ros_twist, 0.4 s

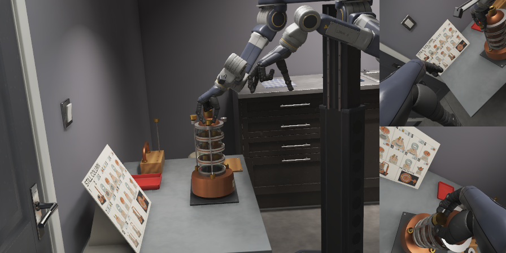R 514 -122 331, 0 0 -100, 59 -80 0, 21, tips 13 29 124, 24 65 125, 5 65 125, -10 42 56, -22 42 51. L 514 230 490, 0 0 -100, -64 77 0, 96, tips 15 12 123, 24 -106 124, 6 -106 125, -10 -41 66, -21 -39 60. Base. Camera 1532 1310 753, -53 -81 -24, -83 56 -8

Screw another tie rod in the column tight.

right_twist: {linear: {x: 0.000, y: -0.001, z: 0.000}, angular: {x: -0.01, y: 0.00, z: -0.01}}
right_gripper: {position: 0.030}
right_thumb: {thumb_x: -0.001, thumb_y: -0.018, thumb_z: 0.002}
right_index: {index_x: 0.000, index_y: 0.016, index_z: 0.002}
right_middle: {middle_x: 0.000, middle_y: 0.014, middle_z: 0.002}
right_ring: {ring_x: 0.000, ring_y: 0.000, ring_z: 0.000}
right_little: {little_x: 0.000, little_y: 0.000, little_z: 0.000}
left_twist: {linear: {x: 0.000, y: -0.001, z: 0.000}, angular: {x: 0.00, y: 0.00, z: 0.00}}
left_gripper: {position: 0.096}
left_thumb: {thumb_x: 0.000, thumb_y: 0.000, thumb_z: 0.000}
left_index: {index_x: 0.000, index_y: 0.000, index_z: 0.000}
left_middle: {middle_x: 0.000, middle_y: 0.000, middle_z: 0.000}
left_ring: {ring_x: 0.000, ring_y: 0.000, ring_z: 0.000}
left_little: {little_x: 0.000, little_y: 0.000, little_z: 0.000}
cmd_vel: {linear: {x: 0.000, y: 0.000}, angular: {z: 0.000}}
